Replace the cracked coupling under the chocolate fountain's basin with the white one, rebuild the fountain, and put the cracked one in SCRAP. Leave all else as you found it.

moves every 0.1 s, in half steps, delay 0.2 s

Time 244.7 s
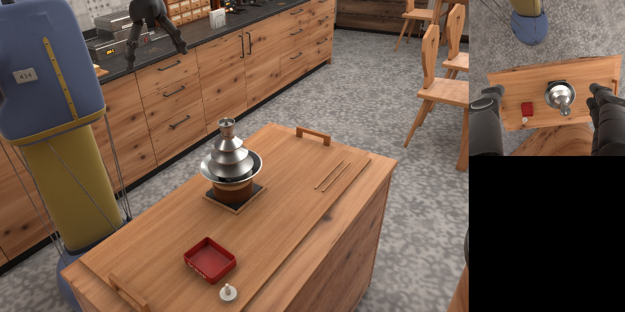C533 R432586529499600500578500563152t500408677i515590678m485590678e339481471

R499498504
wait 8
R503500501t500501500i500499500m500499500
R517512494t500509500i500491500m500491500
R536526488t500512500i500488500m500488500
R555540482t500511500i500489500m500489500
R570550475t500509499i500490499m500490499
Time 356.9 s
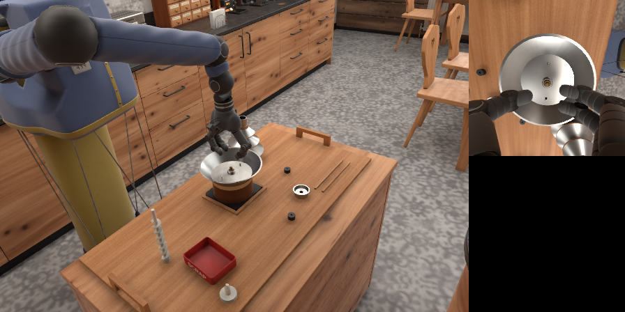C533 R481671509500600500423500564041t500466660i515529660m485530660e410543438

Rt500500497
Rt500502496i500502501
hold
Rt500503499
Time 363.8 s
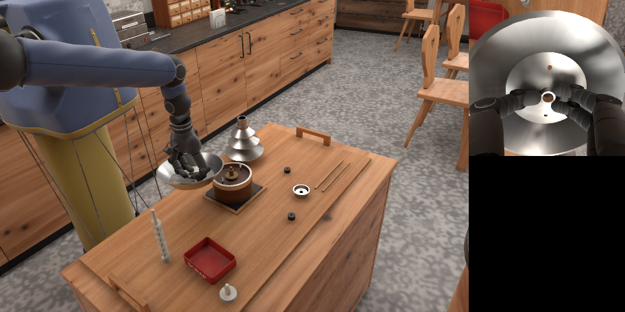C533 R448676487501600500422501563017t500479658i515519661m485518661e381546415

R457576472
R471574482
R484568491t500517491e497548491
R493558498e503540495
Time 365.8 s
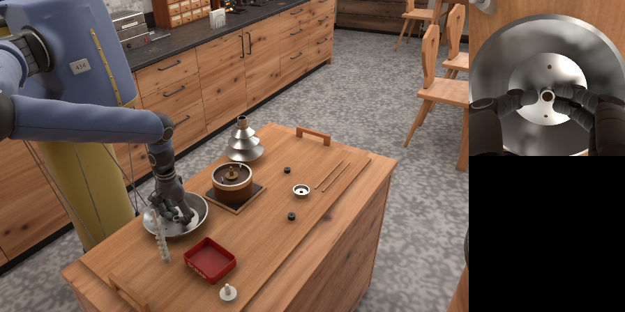C533 R433709476500600500423501563026t500473659i515522660m485522660e372568407

hold
R499492503t500508500i500495500m500496500
R499470503m500495500
R499446504t500506500i500495500
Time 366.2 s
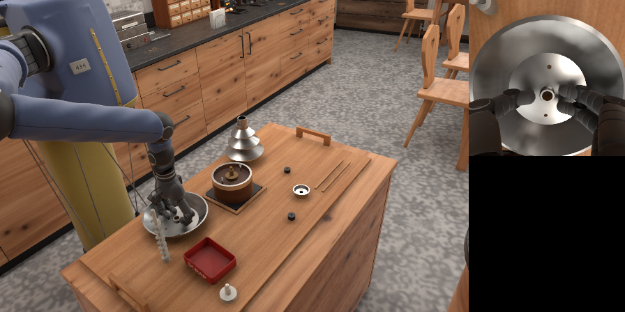C533 R433709476500600500423500563036t500469659i515528660m485528660e372568407

R503426508t500499499i500499499m500499500e485454499
R509412509t500503497i500496498m500497498e491444505
R528412522t500500499i500498500m500498500e511446515
R551420538t500504498i500495499m500495499e536454526
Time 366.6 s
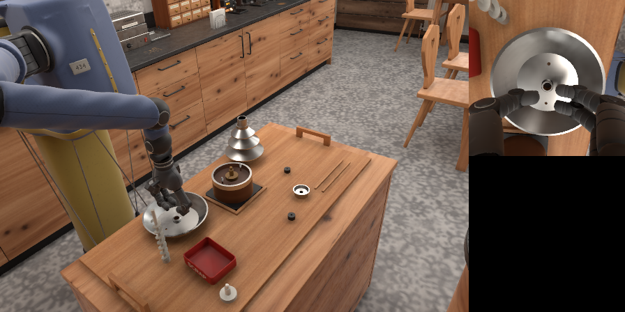C533 R434697477501600500423501563026t500476659i515523660m485524660e370561406

R567438549t500510495i500490496m500490496e559464537
R578452556t500502500i500498500m500499500e570472544
R581466559t500497503i500503502m500503502e575484549
R583474561t500494504i500506503e577490553
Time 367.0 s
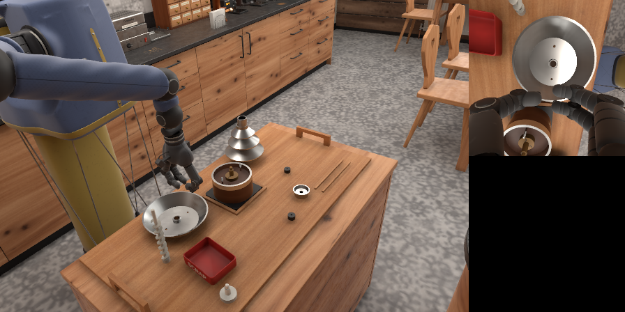C533 R446681485500600499423501563012t500482655i515516657m485517657e378550412

R584482563e577498554
R584490563e576504557
R583498561e571508556
R578504556e564514553
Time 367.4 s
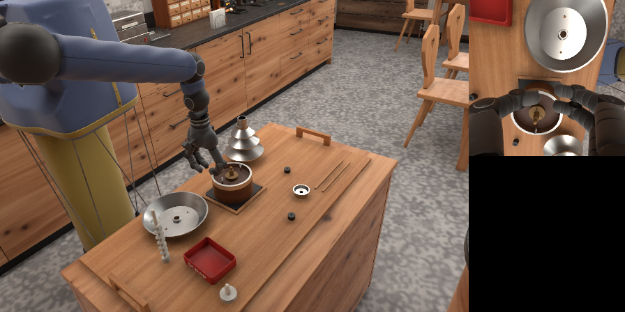C533 R465676497500600499423500563021t500478658i515521660m485521660e396546424

R559508546e550516542
R539510529
R518506515
R504500505
